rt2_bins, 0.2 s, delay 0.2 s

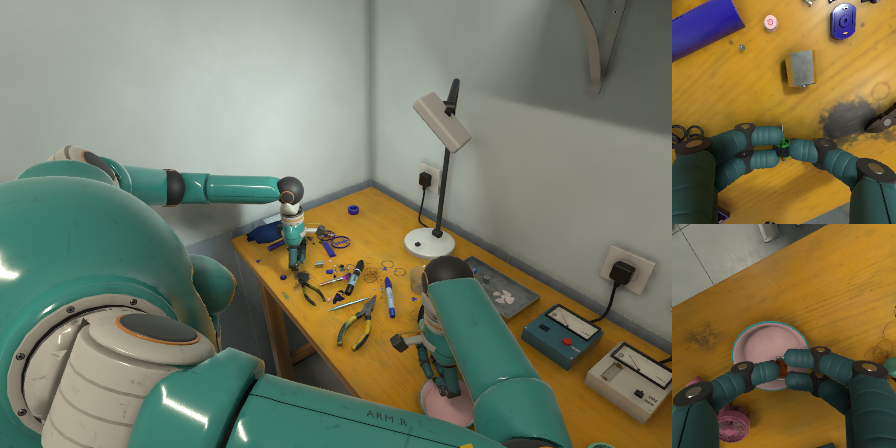R 452 -211 71, 4 2 -100, 37 93 3, 4, tips 0 -13 130, 12 8 131, -12 8 131. L 456 311 -3, -2 1 -100, -63 -78 1, 5, tips 0 12 127, 12 -9 128, -12 -11 128. Camera 81 -499 690, 45 71 -54, 83 -56 -5

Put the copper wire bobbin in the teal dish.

0 130 123 127 127 131 128 255 128 128 128 128 128 128 128 128 128 128 128 128 128 128 128 255 128 128 128 128 128 128 128 128 128
